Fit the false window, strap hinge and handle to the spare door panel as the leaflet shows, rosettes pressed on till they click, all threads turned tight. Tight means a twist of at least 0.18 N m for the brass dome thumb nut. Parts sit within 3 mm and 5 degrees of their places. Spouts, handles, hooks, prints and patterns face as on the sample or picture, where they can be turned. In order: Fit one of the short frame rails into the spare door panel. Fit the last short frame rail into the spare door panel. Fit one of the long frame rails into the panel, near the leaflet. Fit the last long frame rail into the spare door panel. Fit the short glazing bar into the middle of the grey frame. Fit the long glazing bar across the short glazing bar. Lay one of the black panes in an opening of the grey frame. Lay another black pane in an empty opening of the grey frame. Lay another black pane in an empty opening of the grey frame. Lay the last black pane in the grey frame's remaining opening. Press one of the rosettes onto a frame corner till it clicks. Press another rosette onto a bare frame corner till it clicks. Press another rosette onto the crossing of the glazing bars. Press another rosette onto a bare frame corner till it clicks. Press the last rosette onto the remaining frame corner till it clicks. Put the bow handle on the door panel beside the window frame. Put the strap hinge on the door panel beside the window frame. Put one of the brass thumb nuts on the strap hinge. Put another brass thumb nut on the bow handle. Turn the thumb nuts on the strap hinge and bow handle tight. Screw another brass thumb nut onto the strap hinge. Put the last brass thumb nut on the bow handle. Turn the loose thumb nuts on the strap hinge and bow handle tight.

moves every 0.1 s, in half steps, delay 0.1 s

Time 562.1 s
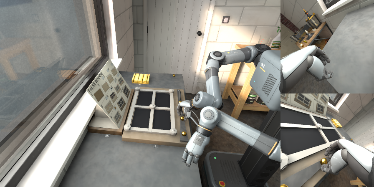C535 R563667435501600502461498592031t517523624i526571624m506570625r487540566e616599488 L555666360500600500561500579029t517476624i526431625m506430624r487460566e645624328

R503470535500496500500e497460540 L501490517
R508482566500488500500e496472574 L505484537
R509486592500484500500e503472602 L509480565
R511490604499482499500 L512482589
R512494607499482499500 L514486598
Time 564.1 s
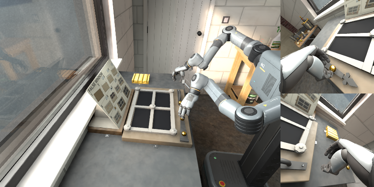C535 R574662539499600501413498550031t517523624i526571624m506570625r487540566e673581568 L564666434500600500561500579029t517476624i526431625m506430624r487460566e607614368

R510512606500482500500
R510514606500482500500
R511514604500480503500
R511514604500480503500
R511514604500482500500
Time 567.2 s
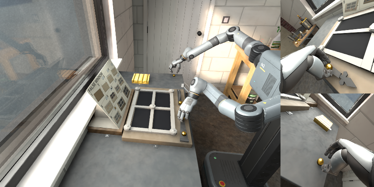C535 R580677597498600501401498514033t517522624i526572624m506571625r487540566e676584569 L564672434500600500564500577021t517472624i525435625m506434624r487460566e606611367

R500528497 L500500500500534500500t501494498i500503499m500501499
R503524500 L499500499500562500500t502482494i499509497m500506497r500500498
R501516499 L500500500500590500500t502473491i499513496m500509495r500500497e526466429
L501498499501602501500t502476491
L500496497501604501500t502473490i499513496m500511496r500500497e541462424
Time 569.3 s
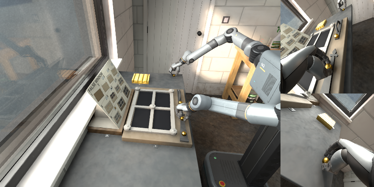C535 R580683596498600501401498513022t517528624i525567624m506565625r487540566e674586569 L564673434500600499554500416016t517469623i525437624m506436624r486457557e619588343

Rt500500499i500496500m500500499 Lt502478492
Ri500496500
Ri500495500
Rt500502500i500500499m500498500
Rt500507499i500499499m500496499r500500499
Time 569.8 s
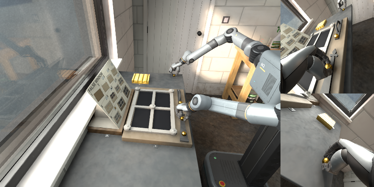C535 R580683596498600501401498513020t517527623i525562625m506564625r487540566e674586569 L564673434500600499554500416016t517469623i525437624m506436624r486457557e619588343

Rt501509498i500499499r500500497
Rt501509498i500497500m500496499
Rt501509498i500496499m500495498r500500497
Rr500500497 Lt502479493i499511497m500509496
hold
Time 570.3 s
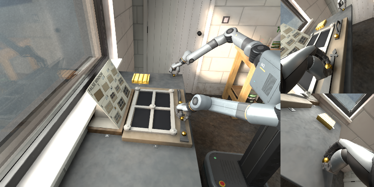C535 R580683596498600501401498513018t517529623i525562624m506564625r487541563e674586569 L564673434500600500554500416016t517469623i525437624m506436624r486457557e619588343

Rr500500497
R500496500 Lt501483495i499509497m500507497
R500478500r500501497 L500496500500498500500t500494498i500503499m500503499
R500456497 L500496500500494500500t500501500i500499500m500499500
R499450475500492500500 L500498500501482501500t500501500
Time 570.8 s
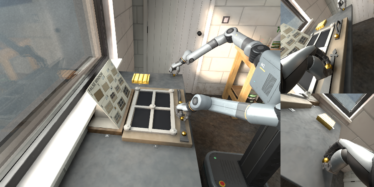C535 R580680596498600501401498513017t517529623i525562624m506563625r487541559e676584569 L564672434500600499555499416018t517470623i525436625m506436624r486457557e619588343

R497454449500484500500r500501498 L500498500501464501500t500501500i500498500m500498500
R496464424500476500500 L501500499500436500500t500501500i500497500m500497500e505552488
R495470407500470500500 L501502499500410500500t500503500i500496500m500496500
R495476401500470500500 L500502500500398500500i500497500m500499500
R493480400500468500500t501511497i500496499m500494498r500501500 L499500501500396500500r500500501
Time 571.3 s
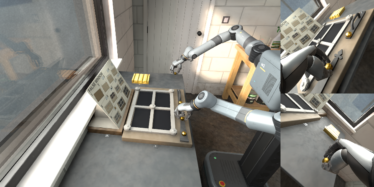C535 R579670578498600501400498493017t517529623i525562624m506563625r486542556e681580569 L564672434500600500591500460025t516474624i525432625m506432624r486457557e618600343

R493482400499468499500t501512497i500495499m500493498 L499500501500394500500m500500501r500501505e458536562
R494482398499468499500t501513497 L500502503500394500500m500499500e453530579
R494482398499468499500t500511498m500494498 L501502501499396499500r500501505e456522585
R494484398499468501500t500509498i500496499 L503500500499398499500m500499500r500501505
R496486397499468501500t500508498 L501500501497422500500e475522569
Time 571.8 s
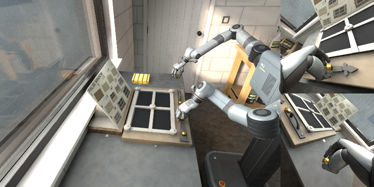C535 R577665550498600501407498463017t517529624i525562624m506563625r486543557e679579568 L563672434500600501583499555027t516475624i526431625m506432624r487459562e608609362

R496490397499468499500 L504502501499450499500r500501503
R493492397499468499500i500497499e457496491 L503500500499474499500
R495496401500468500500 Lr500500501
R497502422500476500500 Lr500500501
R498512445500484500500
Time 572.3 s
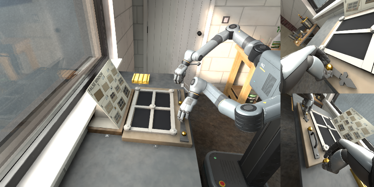C535 R575663522498600500422498437016t517529624i525560624m506563625r486543557e669579566 L564672434500600500561500580028t516475624i526431625m506431625r487460566e606611368

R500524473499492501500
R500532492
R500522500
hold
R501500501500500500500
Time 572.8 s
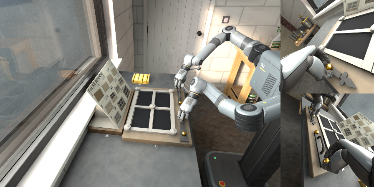C535 R575669517498600499426498433016t517529624i525560624m506563625r486543557e666582566 L564672434500600500561500579028t516475624i526431625m506431625r487460567e606611368

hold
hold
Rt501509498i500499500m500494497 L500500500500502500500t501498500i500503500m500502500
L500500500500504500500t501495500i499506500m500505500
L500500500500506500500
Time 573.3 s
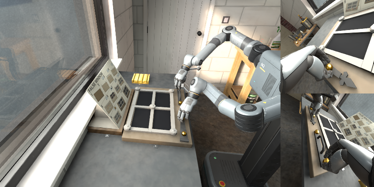C535 R575669517498600499426498433016t517529624i525560624m506564625r486543557e666582566 L564672434500600500562500579026t517474624i525432625m506432625r487460567e606611368

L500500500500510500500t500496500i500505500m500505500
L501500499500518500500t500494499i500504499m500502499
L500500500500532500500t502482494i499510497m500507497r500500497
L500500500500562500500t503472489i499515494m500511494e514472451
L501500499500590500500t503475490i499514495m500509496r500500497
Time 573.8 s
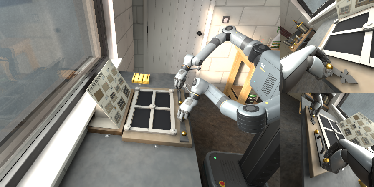C535 R575669517498600499426498433016t517530624i525561624m506564625r486543557e666582566 L564672434500600499578500563017t517470623i525436625m506438624r487460565e608607362

L500498497500602500500t503475491i499515495m500510496r500500497
L499498499500606500500i499516495r500500497e543466423
L500498500501606501500r500500497
L501498499500604500500t502476491i499515495r500500497
Re500502500 L501500499501604499500t502479493i499514496m500508497e529456464
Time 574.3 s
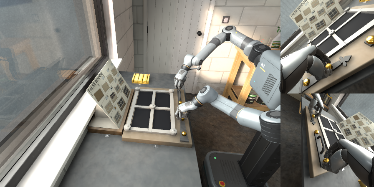C535 R575669517498600499426498433016t517530624i525561624m506564625r486543557e666581566 L564672434500600499596500472016t517469623i525436625m506438624r487460561e618599343

L501500499501600499500t502482494i499512496m500507497r500499497e512440489
L501498499500576500500t502483495
L500498500501548501500t502484495m500507497
R500498500 L500498500501524499500m500506498r500499499
Li499511497
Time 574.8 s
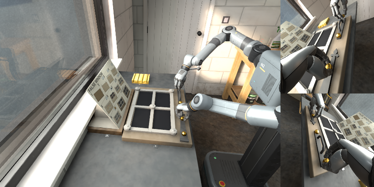C535 R575669517498600499426498433016t517530624i525561624m506564625r486543557e666582566 L564672434499600500555500417016t517470623i525436625m506438624r487459557e619588343

L500498500500502500500t502483495r500499499
hold
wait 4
L501498501t502484496
hold
Rt499508498i500499500m500493497 Lm500505498
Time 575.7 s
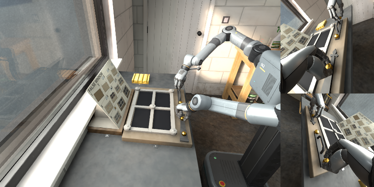C535 R575669517498600499426498433016t517530624i525561624m506564625r486543557e666582566 L564672434500600500554500416017t517470624i525436625m506438624r486457556e619588343

Lt502485495i499510497
Lt502486496m500504498
R500502500 L501498499500498500500t501492498i500505499m500502499
R499506499501500499500 Lt500499500i500501500m500501500e501496499
R500508500 L501498501500490500500t500501500i500499500m500499500
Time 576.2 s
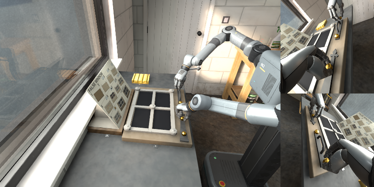C535 R574669517499600499426499433016t517530624i525561624m506564625r486543557e665582566 L564672434500600500554500416018t517471624i525435625m506437624r486457556e619588343

R500510500 L501498501500474500500t500502500i500499500m500499500
R500510500 L503500500500450500500t500502500i500498500m500498500
R501508499 L501500499500422500500t500502500i500497500m500497500e502562491
R501508499t500510497 L500500500500402500500t500503500i500496500m500495500r500501503
Rt501511497i500498499m500492497 L497502500500394500500m500496500r500502506e472544534
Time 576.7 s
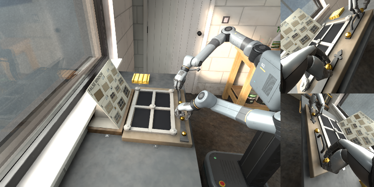C535 R574671517498600500426499433016t516529623i525560624m506563624r486543557e665583565 L564672434501600500591499459026t516474624i525432625m506432625r486458557e619599342

R501508501t501513496e494496497 L496500502501394501500m500497500r500503507
L497500503500394500500i500500499m500499500r500501506
L499502501499394499500m500501500r500500505e456528579
Rt501512497 L500504500499394499500
L500500500497408500500e471526574
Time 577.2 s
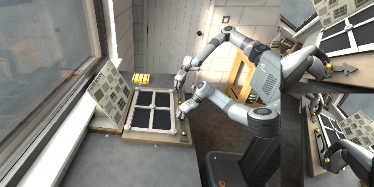C535 R574671517498600500426498433015t516530623i525560624m506564624r486543557e664582565 L564672434500600501583499556028t516476624i526431624m506431625r487460566e608608361

L501502501496436499500
L501500501497464497500
hold
L500502500500498500500
hold
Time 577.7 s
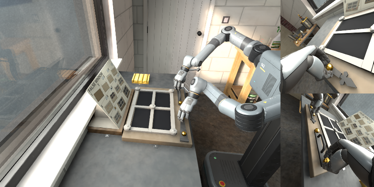C535 R574671517498600500426498433016t517530623i525560624m506564624r486543557e664582565 L564672434500600500561500579028t516476624i526431624m506431625r487460566e606610368

hold
L500500500
Rt501514496i500497499m500490496 Lt501497500i500502500m500502500
R501508499501516499500t502521493i500493498m500487495 Lt501494500i500504500m500505500
R501508499501536499500t503523492m500486494 L497500500500504500500i500504500m500505500
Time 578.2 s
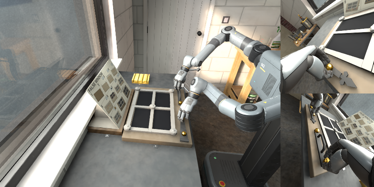C535 R574671517498600500423499437015t516530623i525560624m506563624r486543557e665582565 L564672434500600500561500579024t517473624i525432624m506433625r487460566e606610368

R503506497499548499500t503524492i500493498e518526510 Lt500495500i500504500m500505500
R503506497499556499500t503523492 L500500500500504500500t500500499i500504500
R501508499499560499500 L500502500500506500500t501491498m500503499
R501508499500566500500t502520493i500494498m500487495 L499502499500510500500t502481494i499507498m500507497r500500497
R500508500500584500500t502519494i500495498 L500500500500520500500t503472490i499511496m500511494
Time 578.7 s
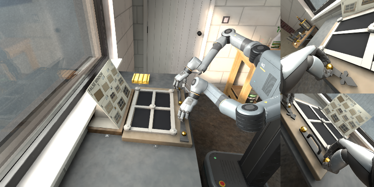C535 R574671517499600501401499484014t517531623i525560624m506564624r486543557e668589567 L564672434500600500566500575018t517471624i525436625m506437624r487460566e606610367

R500508500500600500500t502518494m500488495 L499500499500540500500t503474491r500500497
R500508500500606500500t502517495m500487495 L497500500500572500500i499512496m500511495r500500497e518472444
R499506501501606499500 L497500500500594500500t502478492m500509496r500500497
R499506501500608497500t502518494e418534459 L497500500500604500500t502475491m500510496r500500497e537460423
R501508501501596499500 L499500501500606500500t502476491r500500497
